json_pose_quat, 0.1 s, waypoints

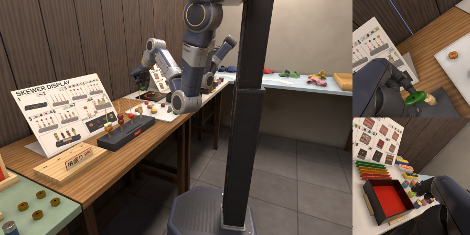R 41 -560 253, 15 -31 -94, 40 -85 34, 96, tips 15 -12 123, 21 106 124, 4 106 125, -13 107 122, -28 104 102. L 387 -54 214, -3 -10 -99, -95 31 0, 8, tips 15 -30 124, 16 -60 125, 7 -46 63, -10 -42 56, -22 -42 51. Base. Camera 40 967 497, 16 -91 -39, -99 -17 -1
{"right": {"position": [0.041, -0.560, 0.253], "rotation": [0.169, 0.962, 0.213, 0.039], "gripper": 0.096, "thumb": [0.015, -0.012, 0.123], "index": [0.021, 0.106, 0.124], "middle": [0.004, 0.106, 0.125], "ring": [-0.013, 0.107, 0.122], "little": [-0.028, 0.104, 0.102]}, "left": {"position": [0.387, -0.054, 0.214], "rotation": [0.043, 0.588, -0.807, 0.031], "gripper": 0.008, "thumb": [0.015, -0.030, 0.124], "index": [0.016, -0.060, 0.125], "middle": [0.007, -0.046, 0.063], "ring": [-0.010, -0.042, 0.056], "little": [-0.022, -0.042, 0.051]}, "base": [0.000, 0.000, 0.000]}

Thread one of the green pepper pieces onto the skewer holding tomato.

{"right": {"rotation": [0.169, 0.961, 0.217, 0.038]}, "left": {"position": [0.423, 0.009, 0.222], "rotation": [0.042, 0.580, -0.813, 0.029], "gripper": 0.000, "thumb": [0.016, -0.042, 0.121], "index": [0.018, -0.048, 0.121], "ring": [-0.010, -0.043, 0.056], "little": [-0.021, -0.042, 0.051]}, "base": [0.000, 0.000, -0.001]}
